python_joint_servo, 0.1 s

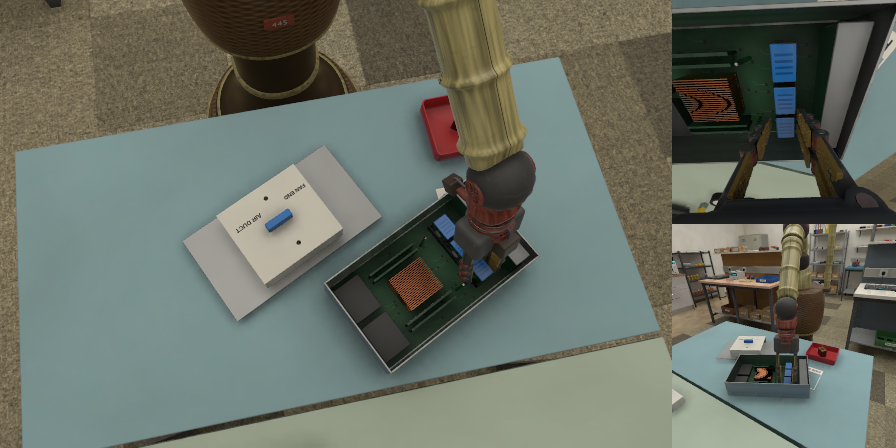R joints -15 40 43 52 2 29 -7, 767 209 49, 24 9 -97, -36 93 0, 41. Torso joints 304. Camera 873 -80 914, -27 8 -96, 28 96 1
arm.servo_j([-0.268, 0.704, 0.754, 0.910, 0.043, 0.514, -0.130])
arm.gripper.move(0.041)
torso.move(0.304)

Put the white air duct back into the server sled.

arm.servo_j([-0.268, 0.694, 0.754, 0.916, 0.042, 0.519, -0.129])
